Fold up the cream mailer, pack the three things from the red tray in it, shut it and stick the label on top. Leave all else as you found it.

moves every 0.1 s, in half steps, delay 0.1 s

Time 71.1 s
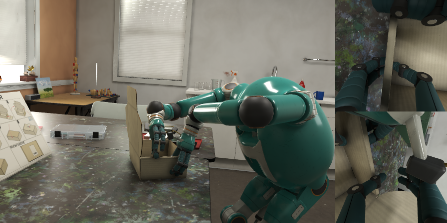C508 R494568489510552415517415450025t500480645i512523647m488523646e508551609 L510589498466592481466507594004t500510641i512489643m488489644e562522443

R498542500t500472503
Rt500472502 L501514506
R498544502t500471502 L501516506
hold
Rt500471502 L501516506t500493497
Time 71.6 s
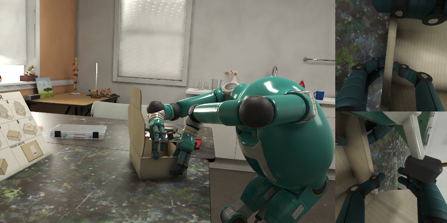C508 R494568489510552415517415450027t500478645i512523646m488523646e508551609 L510589498466592481466507594004t500510641i512489643m488489643e562523443

Rt500470502
hold
Rt500469502 Li500512495
hold
R498538500t500469502 L501514506t500495498i500508497m500508497
R498514500t500468502 L500508504506502497500t500499500i500502500m500502500
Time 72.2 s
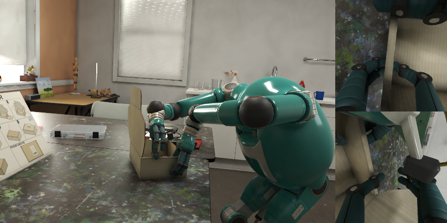C508 R494568489510552415518415450029t500477645i512523646m488523646e508551609 L510589498466592481465507594004t500510641i512489643m488489644e562523443

R498490498 L500502504508504499500t500501500i500499500m500499500
R498468500e492476499 L500496502508504499500t500502500i500498500m500498500
R498456504t500481500 L498490498506502499500t500503500i500497500m500497500
R499460512t500494500 L498486496504502502500t500505500i500493500m500494500
R501468532500500498500t500511500 L500478498506502501500t500515502i500486502m500487502
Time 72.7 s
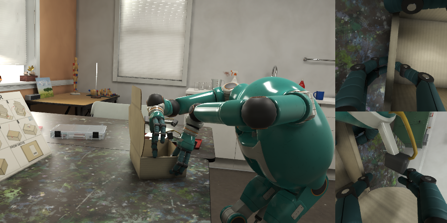C508 R494559489511553416516415449057t500448647i512523647m488523646e506545609 L510587499465593487468502595012t500515642i512486644m488485644e565522441

R497472577502502498500t500523499 L500456498506502501500t500514503i500486502m500487502e513470491
R492472615504510496500t500523498 L500428498504502502500t500511502i500489502m500489502e513454493
R489482629511524487500t500516498 L500408500504502502500t500506501i500494501
R490496611515530483500t500508499 L502412502t500503501
R495500561511518489500 L500448500
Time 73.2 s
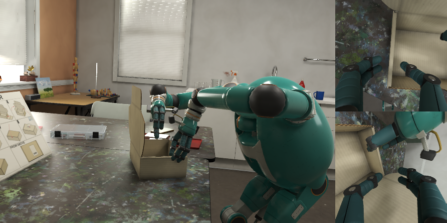C508 R493554516502558418502418442031t500474646i512523647m488523646e508540634 L510568499463593491469497595041t500530645i512471646m488471646e569511439

Lm500499500
R498502498 Li500499500
R498502498500500500500 L500502500
hold
hold
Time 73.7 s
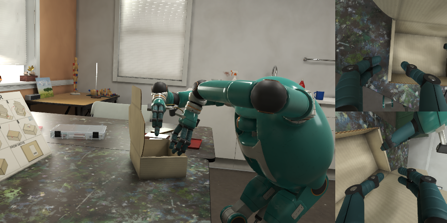C508 R492554518501559419499419441030t500476646i512523647m488523646e508539635 L510566499464593491469497595043t500531646i512470646m488471646e569510439

L502502500
hold
L502500500
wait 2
R494506543509520491500t500499500i500502500m500502500 L506486495502502500500
R487510583518538480500t500490500i500510500m500510500 L519474484504502502500
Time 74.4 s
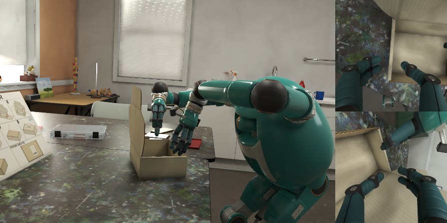C508 R492554519501560420498420440030t500476646i512523646m488523646e508538638 L511566498464593491470497595043t500531646i512470646m488471646e570510438

R485510604524546476500t500482500i500518500m500519500 L555466459510504503500
R485510602524546476500t500476500i500524500m500524500e522454566 L588468434516506503500
R485510598524546478500e523454560 L603470418518508502500
R485512598524546478500e525458552 L605472416518510502500
R483512600524546476500 L603470420518510500500
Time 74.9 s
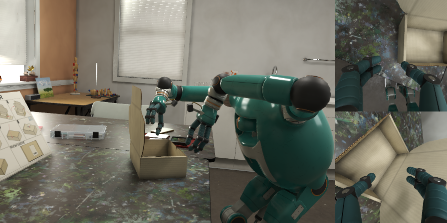C508 R488557546484577438456438435078t500452646i512547647m488547647e515527655 L530558484461592505475485596043t500531646i512470646m488471646e606504423

R483512600524546476500m500502500 L598472425516508501500
R483512598524546478500 L560482452510504501500
R481512600524546478500
R479514600524546476500
R481514598524544476500 L498502498
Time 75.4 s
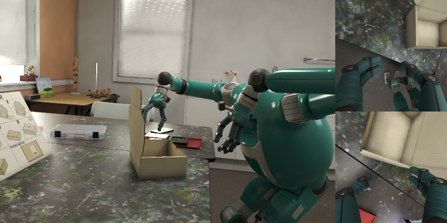C508 R484561574481591464420464452082t500450646i512549647m488549647e522519665 L546553472461591515480475595043t500531646i512470646m488471646e633498425

R483512598524544478500
R481510600524546478500
R481512598524546478500
R480512596524544478500e509486507
R483510582520538482500 Le500504498
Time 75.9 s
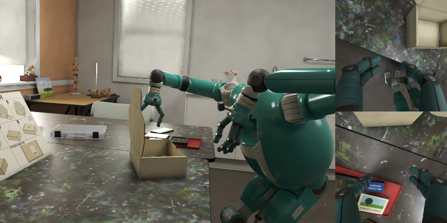C508 R479564601493599490401492485082t500450646i512549647m488549647e525515668 L546553471461591515480476595043t500531646i512470646m488471646e633498425

R487508561515528487500 L500500500
R495506533509516493500
R497500510
hold
hold
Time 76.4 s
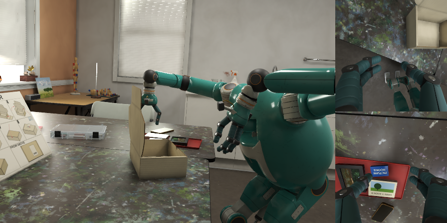C508 R477565612500600500400500503082t500450646i512549647m488549647e526515669 L546553471461591515480476595043t500531646i512470646m488471646e633499425

hold
R500500500
hold
R502498502
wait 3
B496499501
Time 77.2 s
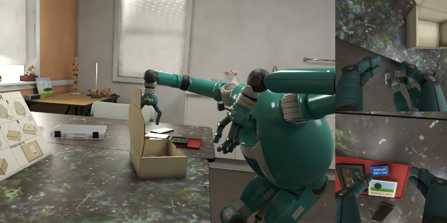C508 R478565613500600500400500502082t500450646i512549647m488549647e526515669 L546553471461591515480476595043t500531646i512470646m488471646e633499425

B484495502
B470490504
B462487506
B465487505
B477492503
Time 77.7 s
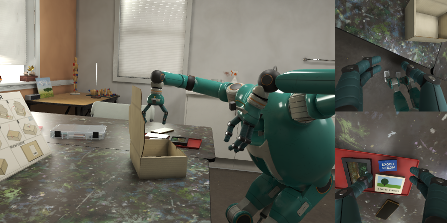C508 R490565620500600500400500501082t500450646i512549647m488549647e537515676 L560553480460591514479476595043t500531646i512470646m488471646e648499434

hold
hold
hold
hold
hold
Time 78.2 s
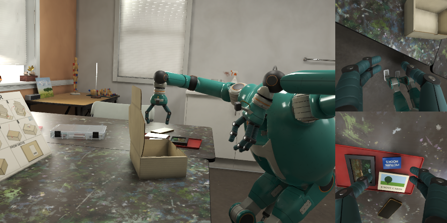C508 R491565620500600500400500501082t500450646i512549647m488549647e538515677 L561553480461591515478476595043t500531646i512470646m488471646e649499435

hold
hold
hold
hold
R498544500
R496586498
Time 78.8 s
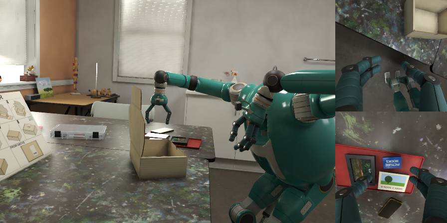C508 R491566620500600500400500501082t500450646i512549647m488549647e538516678 L561553480461591515478476595043t500531646i512470646m488471646e649499435

R496602498
R496592498
R498570500
R500546500
R500522500
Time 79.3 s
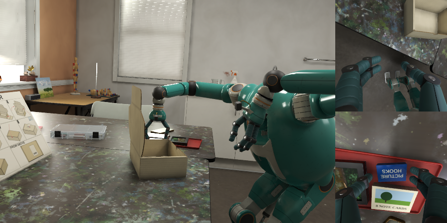C508 R490589620500600500400500501082t500450646i512549647m488549647e537524677 L561553480461591515478476595043t500531646i512470646m488471646e649499435

hold
hold
Rt500505500i500496500m500496500
Rt500506500i500495500m500495500
Ri500495500
Ri500495500m500495500
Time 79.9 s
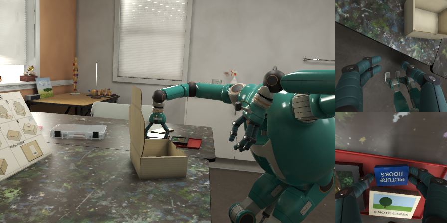C508 R490591620500600500400500501074t500454646i512545647m488545647e537524677 L561553480461591515478476595043t500531646i512470646m488471646e649499435

Ri500495500m500495500
Rt500501500i500495500m500495500
Rt500502500i500495500m500495500
Rt500504500i500495500m500495500
Rt500499500i500499500m500495500
Rt500502500i500498500m500498500
Rt500508499i500495499m500495499
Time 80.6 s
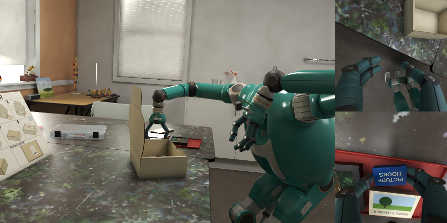C508 R490590620500600500400500501066t500456646i512539646m488539647e537524677 L561553480461591515478476595043t500531646i512470646m488471646e649499435

Rt500514499i500491499m500492499
R500496500i500491499m500491499
R500466500t500514498i500489499m500490499
R500432496500498500500m500489499
R496420476500496500500
R492430453500492500500e473484466
R484448413500486500500
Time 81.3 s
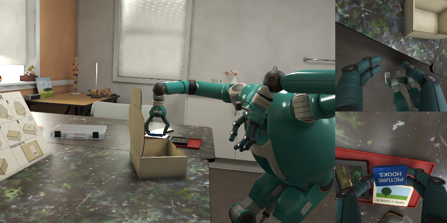C508 R489577617500600500400500499064t500458645i512539646m488539647e535520674 L561553480461591514478476595043t500531646i512470646m488471646e649498435

R479460381500482500500
R478470365502478500500
R478470363502478502500
R486474365500482502500
R494480366500484502500
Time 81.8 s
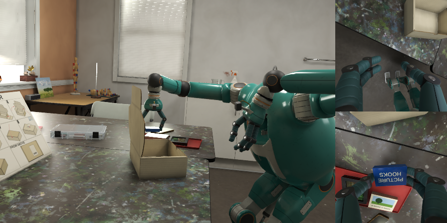C508 R484568585500600500402500481064t500457645i512539646m488539647e519523644 L561553480461591514478476595043t500531646i512470646m488471646e649498435

R502488369500488502500e480492385
R511494373498492500500e488490389
R517498378498494500500e499494396
R520500390500496502500
R514500432500498502500
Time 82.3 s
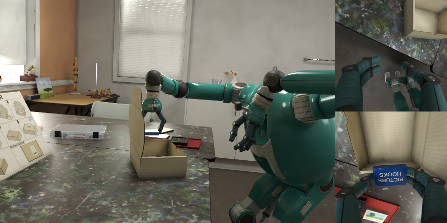C508 R486565550501600500404501472064t500457645i512539646m488539647e517522614 L561553480461591514478476595043t500531646i512470646m488471646e649498435

hold
R498500500
hold
hold
R504526502
